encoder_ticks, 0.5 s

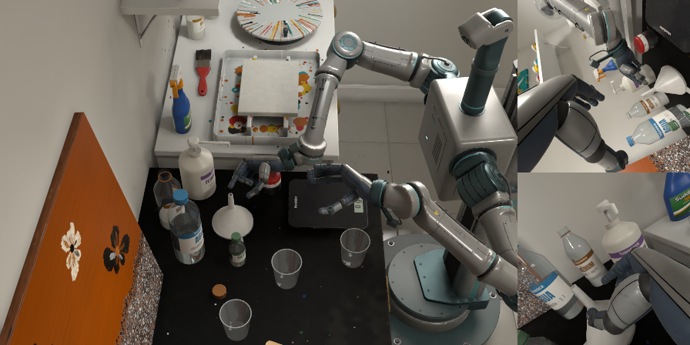R joints 106 21 68 96 3 64 -19, 679 90 62, 59 74 -33, 78 -62 1, 24, tips 15 18 122, 15 77 123, 6 36 87, -9 32 78, -18 32 70. L joints 130 101 79 137 -77 -42 -57, 497 238 199, 97 10 -24, -11 99 -1, 85, tips 15 2 122, 21 -97 121, 4 -98 123, -12 -98 120, -28 -97 101. Torso joints 583. Camera 706 1217 1448, -4 -65 -76, -100 9 -2
3253,2284,2822,3135,2081,2775,1833,24,15,18,122,15,77,123,6,36,87,-9,32,78,-18,32,70,3525,3199,2943,3607,1170,1574,1395,85,15,2,122,21,-97,121,4,-98,123,-12,-98,120,-28,-97,101,583

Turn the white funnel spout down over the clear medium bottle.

3216,2216,2823,3038,2079,2748,1844,14,15,23,121,15,69,122,6,36,86,-9,32,78,-18,33,71,3525,3199,2944,3607,1170,1573,1396,85,15,2,122,21,-97,122,4,-98,123,-12,-99,120,-28,-97,101,583
